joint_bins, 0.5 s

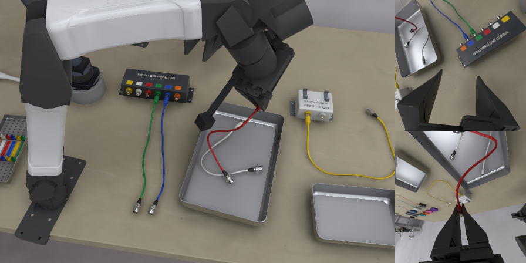R joints 27 19 69 62 80 -36, 451 -99 192, 36 38 -86, -87 46 -16, 10. L joints 17 -7 126 48 59 70, 270 105 102, 2 -55 -84, -75 54 -37, 75. Camera 438 -538 693, -14 57 -81, 97 25 1

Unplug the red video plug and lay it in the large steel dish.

151 168 148 98 124 143 0 128 128 128 128 128 128 255
